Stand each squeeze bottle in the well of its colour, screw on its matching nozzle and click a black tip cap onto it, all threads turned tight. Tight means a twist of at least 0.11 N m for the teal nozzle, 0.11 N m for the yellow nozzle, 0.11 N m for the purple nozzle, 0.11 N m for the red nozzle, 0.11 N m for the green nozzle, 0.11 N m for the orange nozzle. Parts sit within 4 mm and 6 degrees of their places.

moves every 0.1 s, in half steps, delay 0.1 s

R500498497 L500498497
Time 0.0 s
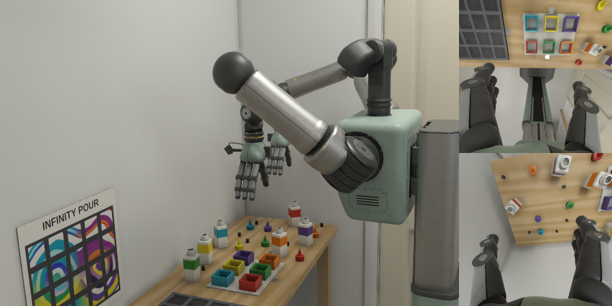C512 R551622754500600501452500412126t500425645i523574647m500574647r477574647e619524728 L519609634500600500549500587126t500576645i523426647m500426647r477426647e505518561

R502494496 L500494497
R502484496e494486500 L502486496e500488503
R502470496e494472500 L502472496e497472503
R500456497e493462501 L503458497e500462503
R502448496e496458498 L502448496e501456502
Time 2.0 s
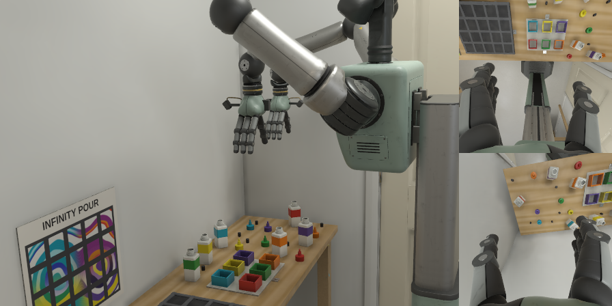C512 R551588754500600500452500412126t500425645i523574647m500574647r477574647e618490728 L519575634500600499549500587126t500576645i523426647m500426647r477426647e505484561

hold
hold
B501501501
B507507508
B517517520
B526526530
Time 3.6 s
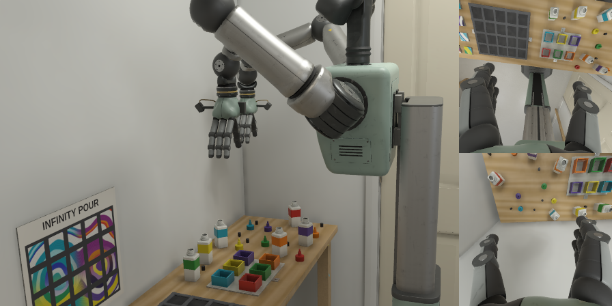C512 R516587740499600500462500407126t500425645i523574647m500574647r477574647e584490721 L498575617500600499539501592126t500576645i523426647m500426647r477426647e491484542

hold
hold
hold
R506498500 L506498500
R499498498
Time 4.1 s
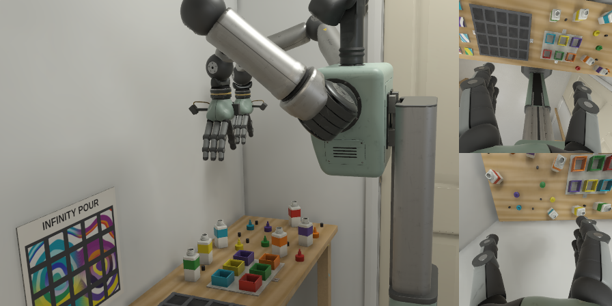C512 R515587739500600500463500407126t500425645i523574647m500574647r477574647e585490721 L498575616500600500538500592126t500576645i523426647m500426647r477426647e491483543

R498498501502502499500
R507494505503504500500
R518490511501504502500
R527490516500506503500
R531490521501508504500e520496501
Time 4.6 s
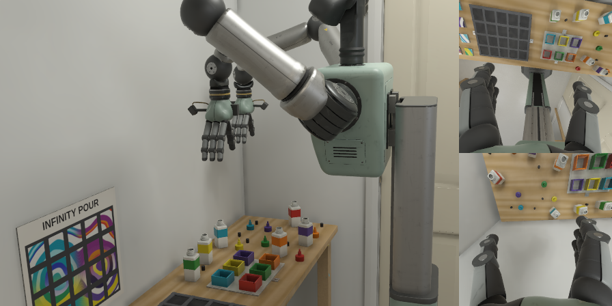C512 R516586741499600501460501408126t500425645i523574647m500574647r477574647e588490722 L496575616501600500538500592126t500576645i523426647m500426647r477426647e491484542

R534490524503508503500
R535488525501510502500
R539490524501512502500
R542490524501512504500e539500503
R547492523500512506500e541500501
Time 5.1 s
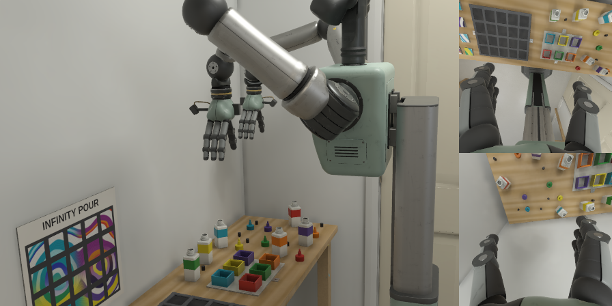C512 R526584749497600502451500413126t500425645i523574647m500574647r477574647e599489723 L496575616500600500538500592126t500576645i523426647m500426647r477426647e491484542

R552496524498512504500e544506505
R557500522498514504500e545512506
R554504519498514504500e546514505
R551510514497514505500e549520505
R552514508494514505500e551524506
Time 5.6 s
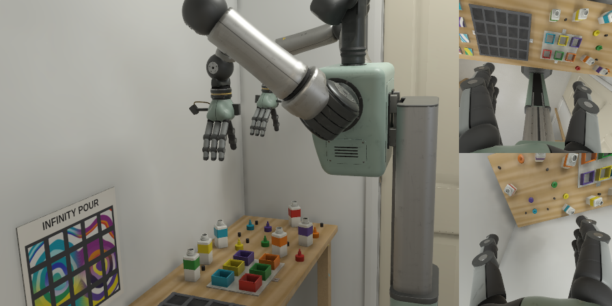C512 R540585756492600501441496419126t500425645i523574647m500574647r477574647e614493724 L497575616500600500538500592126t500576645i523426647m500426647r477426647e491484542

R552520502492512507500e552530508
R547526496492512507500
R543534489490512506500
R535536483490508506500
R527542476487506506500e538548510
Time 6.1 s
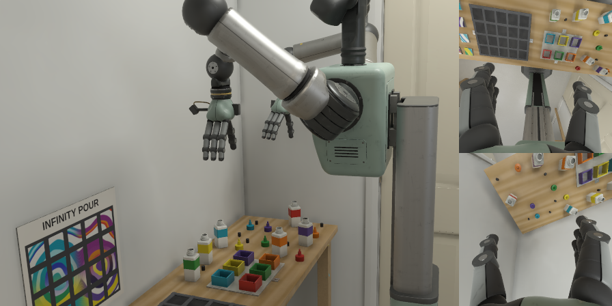C512 R552592756485599494433485427126t500425645i523574647m500574647r477574647e628503726 L497575616500600500538500592126t500576645i523426647m500426647r477426647e491484542

R519544467487506506500e535556512
R510546460487504506500e530562513
R500546455485500507500e522560513
R493548446485496507500e510564515
R483544441485494507500e507562515
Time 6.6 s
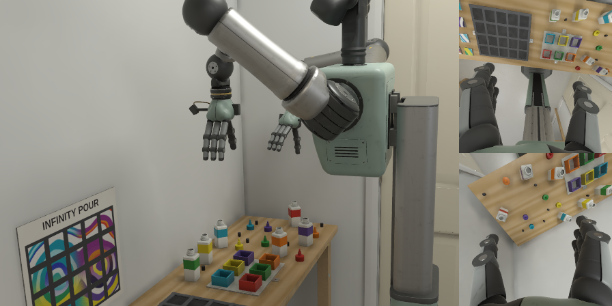C512 R555605746478596481432471432126t500425645i523574647m500574647r477574647e636518729 L497575616500600500538500592126t500576645i523426647m500426647r477426647e491484542

R475540434485492507500e500564516
R468538430485490507500e490566516
R464532428487488506500e480564517
R460528423490484506500e473560518
R457520423491482505500e465552517
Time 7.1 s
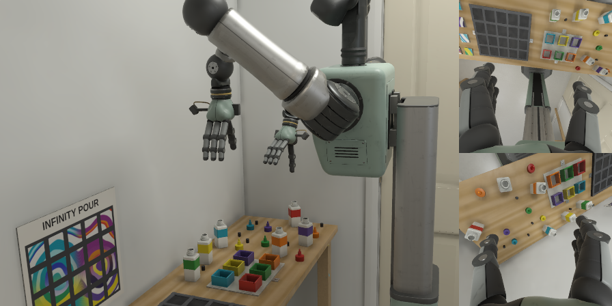C512 R546616728475591466441458431126t500425645i523574647m500574647r477574647e634535733 L497575616500600500538500592126t500576645i523426647m500426647r477426647e491484542

R456516422494480505500
R457512420494478505500
R459506422495478504500e452536515
R462502429500478503500e447524515
R464496431501474504500e441512514
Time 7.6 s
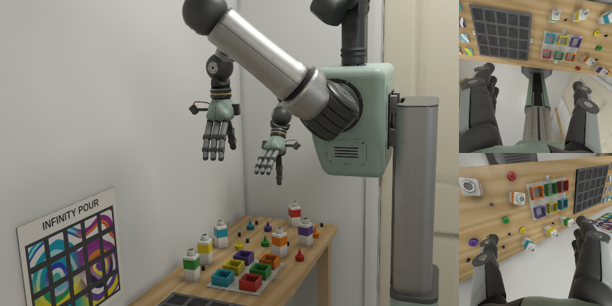C512 R534620707479588457457452423126t500425645i523574647m500574647r477574647e621544737 L496575616500600500538500592126t500576645i523426647m500426647r477426647e491483542

R471494436504474505500e441504511 Le500500503
R474494440507476502500e440500510
R481492448508476501500e441490509
R485490455510476502500e444484506
R486488462511478501500e444482503
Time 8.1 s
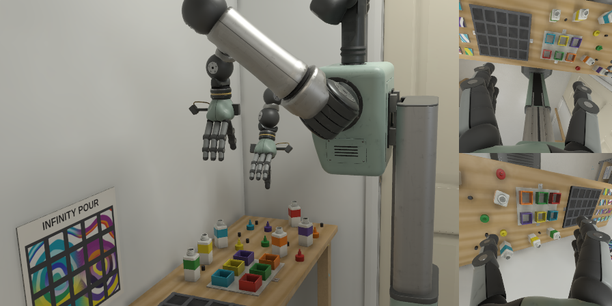C512 R527619692487590458478456413126t500425645i523574647m500574647r477574647e606543739 L497575616500600500538500592126t500576645i523426647m500426647r477426647e491483543

R491490468513478499500e444474503
R495490476516480500500e450470501
R496488483516482500500e455468497
R499490487516482500500e459464496
R502488493516484500500e464462495
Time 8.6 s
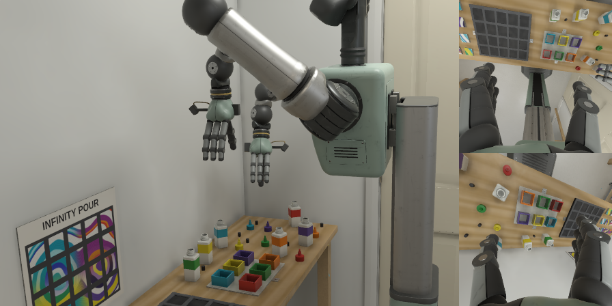C512 R525617686494595468496468405126t500425645i523574647m500574647r477574647e594535739 L496575616500600500538500592126t500576645i523426647m500426647r477426647e492484542

R502488499517486498500e464464495
R503490503517486498500e468462493
R504490507516488500500e475460490
R504486507516490500500e478462490
R505486509516492500500e477464488
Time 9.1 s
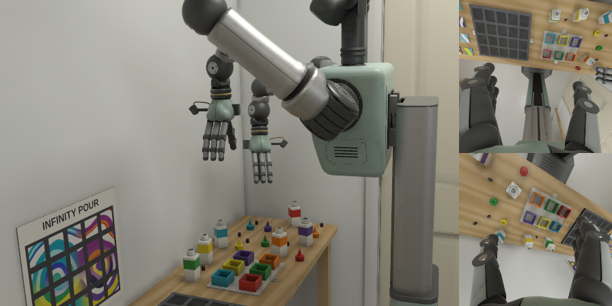C512 R525614688498598483508483402126t500425645i523574647m500574647r477574647e587524736 L496575616500600500538500592126t500576645i523426647m500426647r477426647e491484543

R505488512514494498500e480466489
R505490512514494498500e481472490
R505490512511494498500e486474491
R504490510510496499500e489474491
R505490509508496501500e492478491
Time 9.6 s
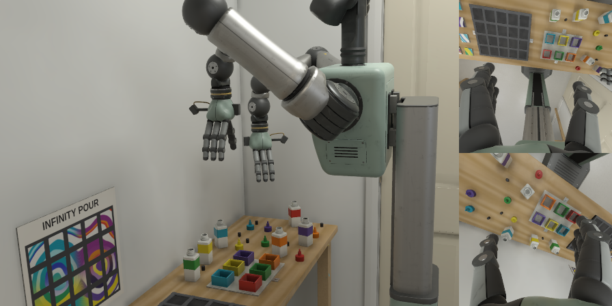C512 R526612691500600494513494401126t500425645i523574647m500574647r477574647e584518734 L497575616500600500538500592126t500576645i523426647m500426647r477426647e491484543

R505492506507498499500e492484494
R504494505504498499500e489492494
R501496502503498500500e495492497
R502496499503500500500e495494497
hold
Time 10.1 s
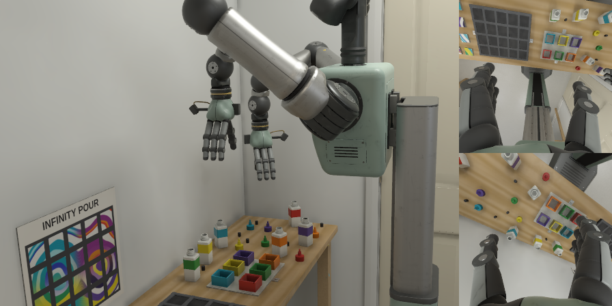C512 R527610694500600499516499401126t500425645i523574647m500574647r477574647e583513733 L497575616500600500538500592126t500576645i523426647m500426647r477426647e491484543

hold
hold
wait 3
R500498494
hold
hold
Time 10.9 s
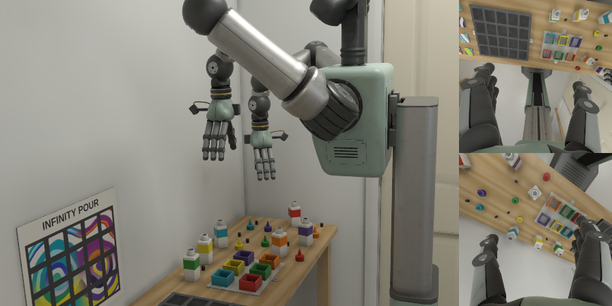C512 R527610693500600500515500401126t500425645i523574647m500574647r477574647e583513733 L497575616500600500538500592126t500576645i523426647m500426647r477426647e491484543

hold
R514512498500496500500t500502500i500497500m500497500r500497500 L496496477
R527532500500488500500t500506500i500494500m500494500r500494500 L489496454
R534560500500476500500t500509500i500491500m500491500r500491500 L481512432
R536586498500464500500t500511500i500490500m500490500r500490500 L475534416
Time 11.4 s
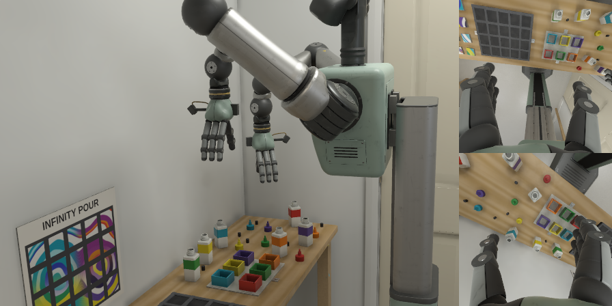C512 R529614694500600500519500402126t500427645i523571647m500571647r477571647e584516734 L495575612500600500538500592126t500576645i523426647m500426647r477426647e491484538

R534604500501452502500t500510500i500490500m500490500r500490500e502576517 L472554410
R534614502500446503500t500508500i500489500m500489500r500489500e509590516 L470566410
R535612504498448501500t500506499i500489499m500489499r500489499e513588512 L471574411
R531596502498458501500t500506499i500489499m500489499r500489499e512574508 L475576416
R527574500501472502500t500506500i500496500m500496500r500496500e514560504 L478580416
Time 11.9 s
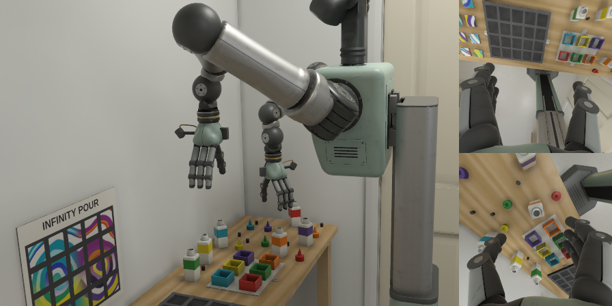C512 R539644695501600500562499421095t500441645i523553647m500553647r477553647e587539738 L486592587501600500538500592126t500576645i523426647m500426647r477426647e487498513

R518548500501486502500t500507499i500496500m500496500r500496500 L479578421
R510524499t500509499i500496500m500496500r500496500 L480572428
Rt500499500i500497500m500497500r500497500 L480566438
Rt500507501i500493500m500493500r500493500 L486548454
Rt500500501i500499500m500499500r500499500 L494534468e504520483
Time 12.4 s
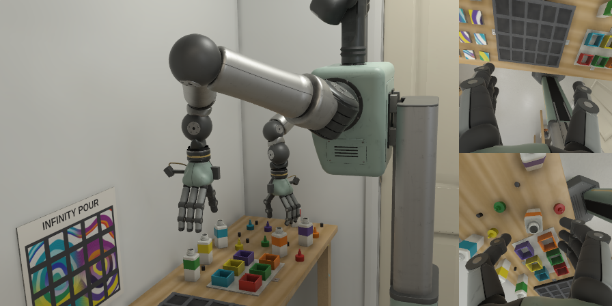C512 R542654695500600500569500427082t500447645i523547646m500547646r477547646e588544738 L480612568501600500538499592126t500576645i523426647m500426647r477426647e487512499

Rt500505500 L498516486
Rt500506499i500499500m500499500r500499500
Rt500503499i500501500m500501500r500501500
L502498499
hold
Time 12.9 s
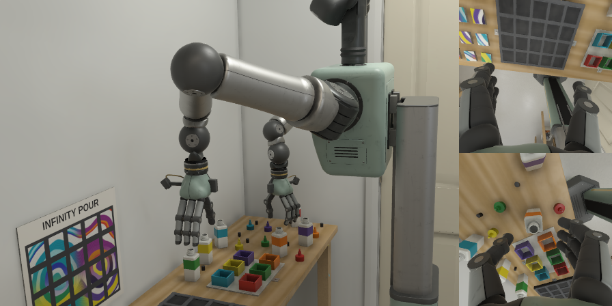C512 R542654695500600500569500427074t500453645i523545646m500545646r477545646e588544738 L479615565500600500538500592126t500576645i523426647m500426647r477426647e488513498

hold
L503498497
L502496496
hold
hold
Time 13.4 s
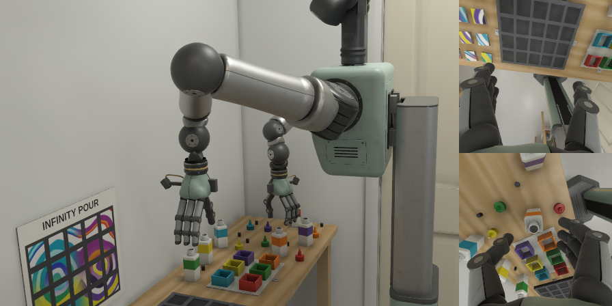C512 R542654695500600500569500427075t500452645i523545646m500545646r477545646e588544738 L479615565500600500538500592126t500576645i523426647m500426647r477426647e488513498

hold
R499520498500498500500t500503500i500496500m500496500r500496500
R497540497500496500500t500506500i500493500m500493500r500493500
R497552497500496500500t500510500i500489500m500489500r500489500
R496552498t500512500i500488500m500488500r500488500
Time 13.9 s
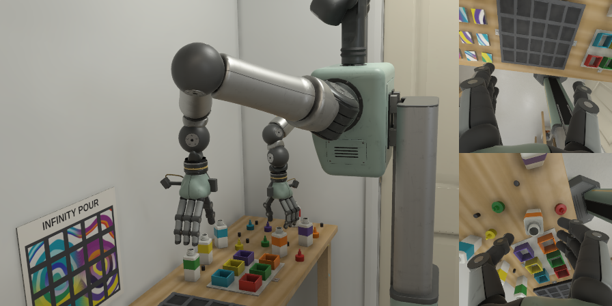C512 R542660695500600500570500429068t500455645i523541646m500541646r477541646e585547737 L479614565500600500538500592126t500576645i523426647m500426647r477426647e488513498

R499544498t500512500i500488500m500488500r500488500
R500536497t500512500i500488500m500488500r500488500
R502528499t500510500i500495500m500495500r500495500
R502520499t500505500i500495500m500495500r500495500
Rt500501500i500499500m500499500r500500501
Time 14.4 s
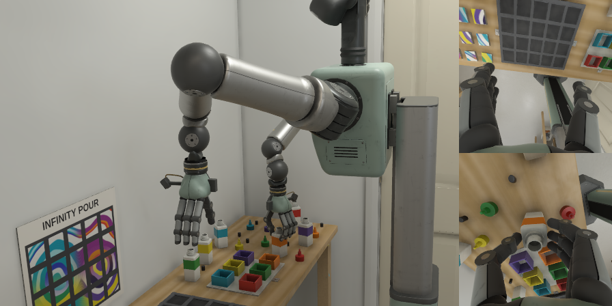C512 R541670695500600500570500429040t500469645i523527646m500527646r477527646e582552736 L479614565500600500538500592126t500576645i523426647m500426647r477426647e488513498

R503502500t500506498i500496499m500495499r500496499
R503500500t500513496i500493498m500492498r500493498
Rt500516495i500491498m500491498r500492498
hold
Rt500514496m500491498
hold
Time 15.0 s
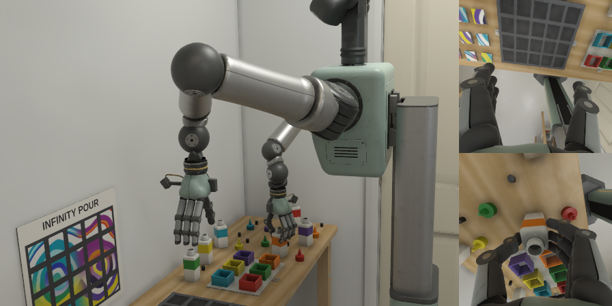C512 R541671695500600500570500429037t500471644i523526646m500526647r477525646e582553736 L479614565500600500538500592126t500576645i523426647m500426647r477426647e488513498

Rt500513497
Rm500492499
Ri500493499
Rt500513497r500494499
R501500502m500493498
Rt500512497r500495499
Ri500494498
Rt500511498
hold
R502488496500498500500i500494499
R498466489
R488448468501488502500
R474438440501474502500
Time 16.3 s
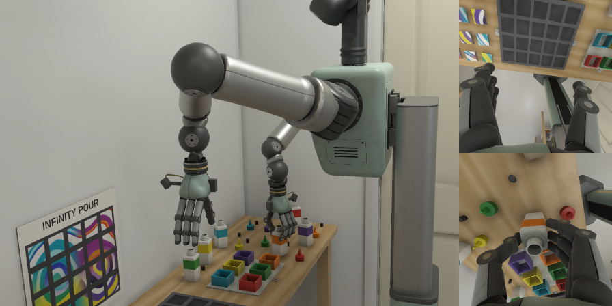C512 R540666693500600500572500430037t500471645i523526646m500526646r477525646e581550736 L479614565500600500538500592126t500576645i523426647m500426647r477426647e488513498

R466442418500466500500
R460456408499462498500t500510497m500494499r500496499
R465478417500468497500i500495499
R475500437500480500500e425504462
R487510464500492500500
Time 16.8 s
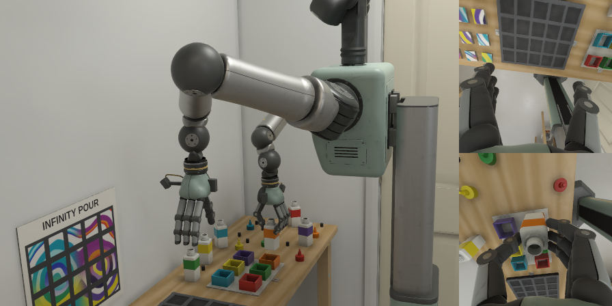C512 R531656672501600500589500454037t500471645i523526646m500526647r477525647e559549728 L479615565500600500538500592126t500576645i523426647m500426647r477426647e488512498

hold
R503500497
R504498502498500501500
hold
hold
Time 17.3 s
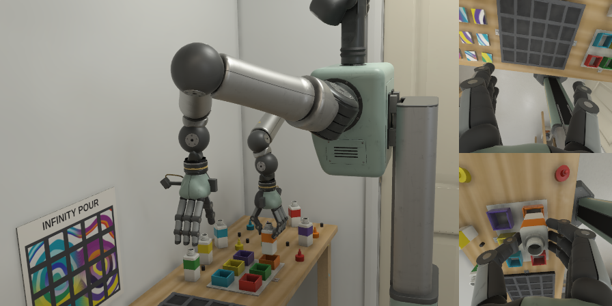C512 R530657669500600500590500456037t500471645i523526647m500526647r477525647e558549727 L479614565500600500538500592126t500576645i523426647m500426647r477426647e488512498

hold
R500504500502498499500
R500510503
R501514502
R501518502
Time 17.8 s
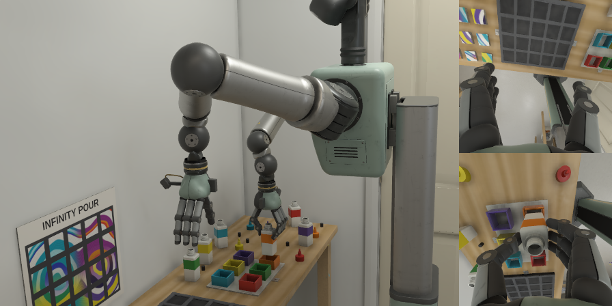C512 R529659670501600501590499457037t500471645i523526647m500526647r477525647e557550726 L479615565500600500538500592126t500576645i523426647m500426647r477426647e488512498

R503522500
R503526500
R502532499
R502534499
R503526500501500502500
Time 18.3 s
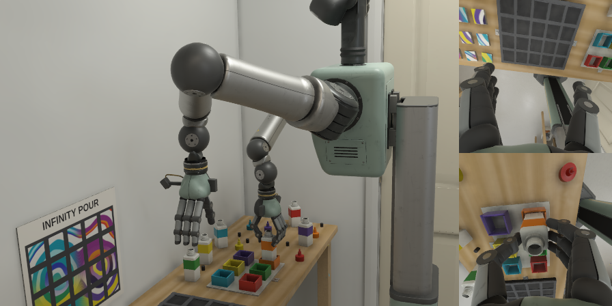C512 R529666670501600501590499457037t500471645i523526647m500526647r477525647e556556725 L479615565500600500538500592126t500576645i523426647m500426647r477426647e488512498

R503516500
hold
hold
hold
R503500500500502500500t500508499i500495499m500495499r500497500
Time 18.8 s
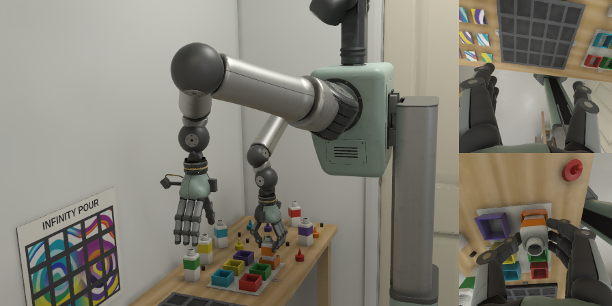C512 R529669670501600501590500457037t500471645i523526647m500526647r477525647e556557724 L479615565500600500538500592126t500576645i523426647m500426647r477426647e488512498

Rt500503500i500498500m500498500r500499500
R503498500t500499500i500501500m500501500r500501500
R502498499500498500500
Rt500499500i500501500m500501500r500501500
Ri500501500m500501500r500501500
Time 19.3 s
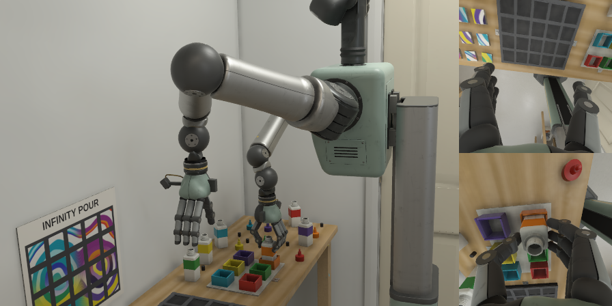C512 R529669670501600501590500457041t500469645i523527647m500527647r477527647e556557724 L479615565500600500538500592126t500576645i523426647m500426647r477426647e488513498

R503494500t500497500i500503500m500503500r500503500
R503488500t500493500i500508500m500507500r500508500
R501470502t500489500i500511500m500510500r500511500
R498450501t500488500i500512500m500512500r500513500
R483436504500498500500t500488500i500512500m500513500r500513500
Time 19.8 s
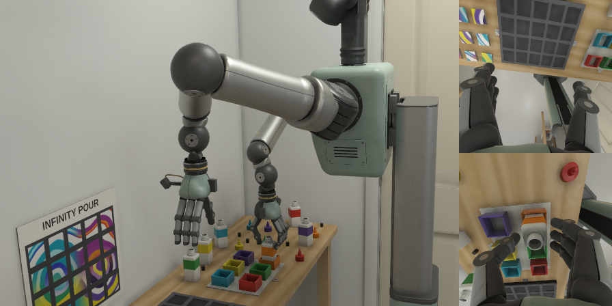C512 R529663670501600501590500457058t500461645i523537647m500536647r477536647e557553726 L479615565500600500538500592126t500576645i523426647m500426647r477426647e488512498

R464434510i500509500e491454502
R436438518500494500500e479450491
R409448526500490500500
R392464531500490500500
R384482532498488501500
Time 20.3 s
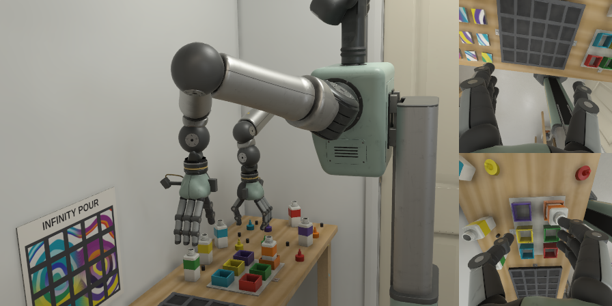C512 R509649675501600501593500463075t500453645i523545647m500545647r477545647e551542723 L479615565500600500538500592126t500576645i523426647m500426647r477426647e488512498

R382500531498488501500
R386512530498488501500e442502452
R397522528500490503500
R413528525500492503500
R436532518
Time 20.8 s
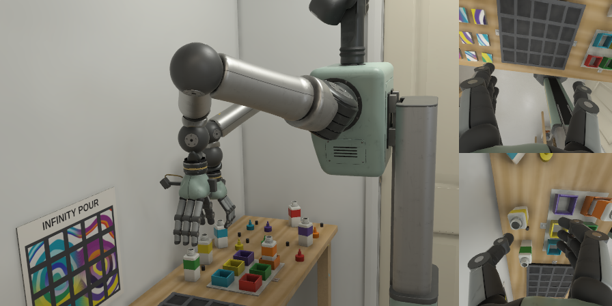C512 R480652683501600500596499472075t500453645i523545647m500545647r477545647e538544711 L479615565500600500538500592126t500576645i523426647m500426647r477426647e488512498

R461526513501498502500
R482512507
hold
hold
hold
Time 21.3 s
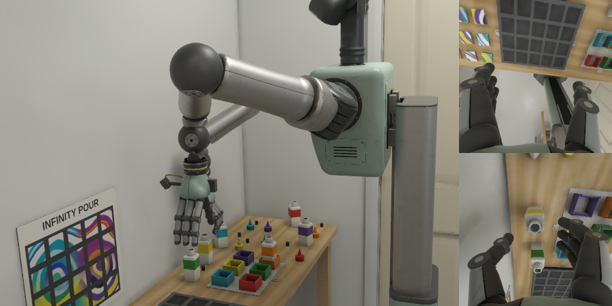C512 R474656685500600500596500473075t500453645i523545647m500545647r477545647e534547707 L479615565500600500538500592126t500576645i523426647m500426647r477426647e488512497

hold
R503518503t500502500i500499500m500499500r500499500
R504536505t500505500i500495500m500495500r500495500
R505546503500498500500t500509500i500492500m500492500r500492500
R503544503t500511500i500489500m500489500r500489500
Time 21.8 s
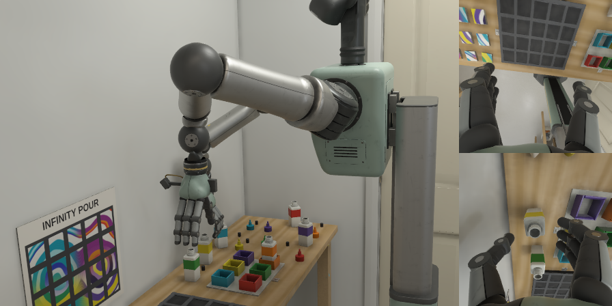C512 R474663685500600500597500474068t500456645i523542647m500542647r477542647e534551706 L479615565500600500538500592126t500576645i523426647m500426647r477426647e488512498

R504538502t500511500i500488500m500488500r500488500
R506532500t500512500i500488500m500488500r500488500
R503522500t500512500i500489500m500489500r500489500
R503516500t500506499i500497499m500497499r500497499
R501506502t500501500i500499500m500499500r500499500
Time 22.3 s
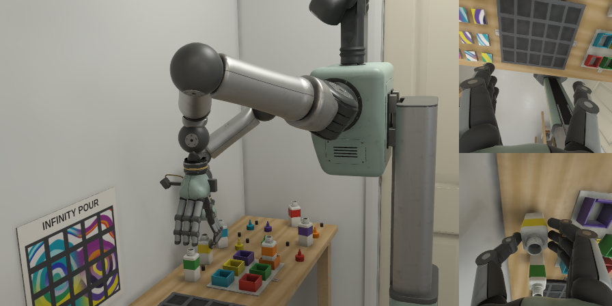C512 R474671686500600500597500474039t500470645i523527647m500527647r477527647e533556703 L479615565500600500538500592126t500576645i523426647m500426647r477426647e488512498

R503502500t500503499i500498499m500498499r500498499
Rt500509498i500494499m500494499r500494499
Rt500515496i500491498m500491498r500491498
Rt500517495i500490498m500490498r500491498
Ri500491498m500491498
Rt500515496i500492499m500492499
Rt500514497i500493499m500493499r500493499
R503496500t500513497
R506478498t500512497r500494499
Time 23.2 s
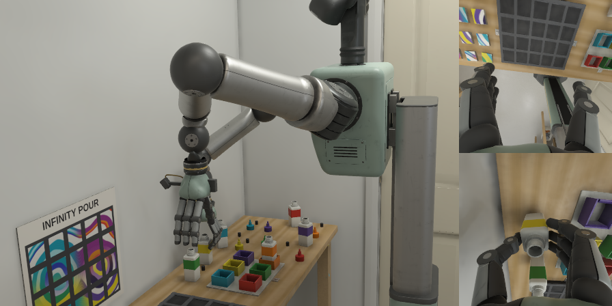C512 R474671686500600500597500474037t500472645i523526647m500527647r477526646e533556703 L479615565500600500538500592126t500576645i523426647m500426647r477426647e488512498

R513458491t500511497i500493498m500493498
R530444474500506500500i500494498m500494498
R550442454500512500500t500510498r500495499
R567446437500516500500i500495499e522472529
R576456429500518500500e514480519
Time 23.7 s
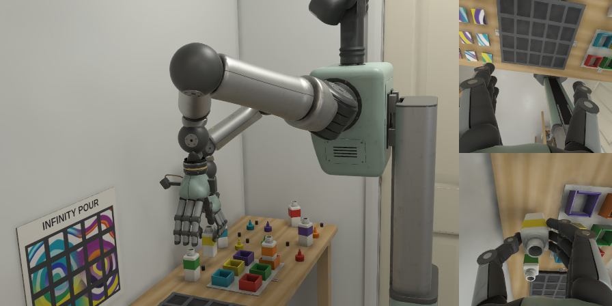C512 R480661680500600500595500470037t500472645i523526646m500527646r477526647e536550709 L479615565500600500538500592126t500576645i523426647m500426647r477426647e488512497

R573474429500516500500t500510497m500495499e509494511
R564492439499512498500e500506500
R549506452499508498500e499516496
R533516471499504498500e498520494
R517512486499502498500e495508494
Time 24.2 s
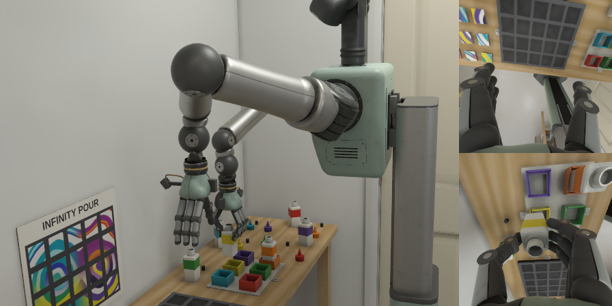C512 R498656662500600500591500458037t500471645i523527647m500527646r477526647e539550712 L479614565500600500538500592126t500576645i523426647m500426647r477426647e488512498

R507504496e496506495
Re499500498
hold
hold
hold
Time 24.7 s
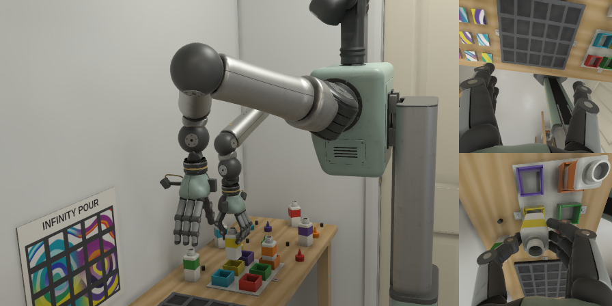C512 R499657661500600500590500457037t500471645i523527647m500527646r477526647e539550712 L479615565500600500538500592126t500576645i523426647m500426647r477426647e488512498

R501504502
R500512503500498500500
R501516502
R503518500
R503524500
